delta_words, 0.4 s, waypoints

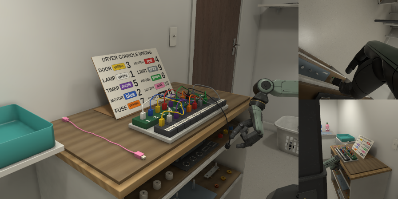R 381 511 955, -77 64 1, 37 46 -80, 16, tips 19 32 149, 21 80 151, 8 53 89, -13 48 80. Base. Camera 1267, 0 32 95, 100 0 0

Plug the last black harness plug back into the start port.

R left 28 down 21 away 5 tipaway 1 cw 1 open 1t500500500i500500500m500500500r500500500 B500500500
